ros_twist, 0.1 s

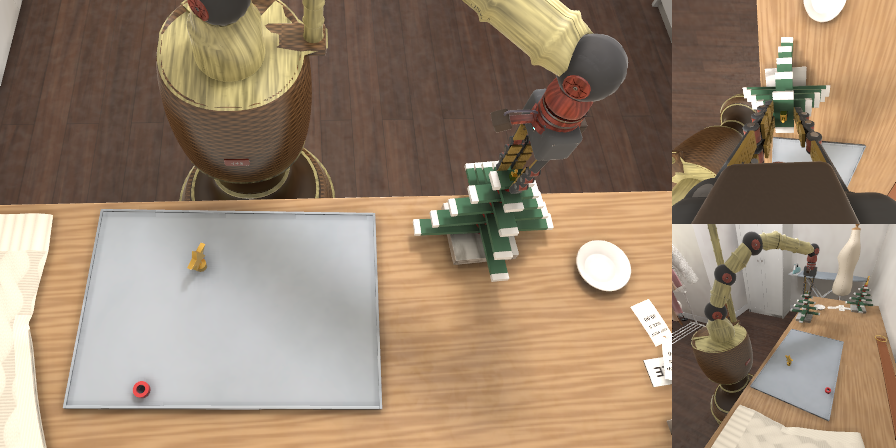R 468 526 244, -4 -2 -100, 100 9 -4, 31. Base. Camera 954 174 1080, -43 5 -90, 3 100 4

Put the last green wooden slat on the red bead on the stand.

twist: {linear: {x: 0.000, y: 0.000, z: 0.000}, angular: {x: 0.00, y: 0.00, z: 0.00}}
gripper: {position: 0.043}
cmd_vel: {linear: {x: 0.000, y: 0.000}, angular: {z: 0.00}}
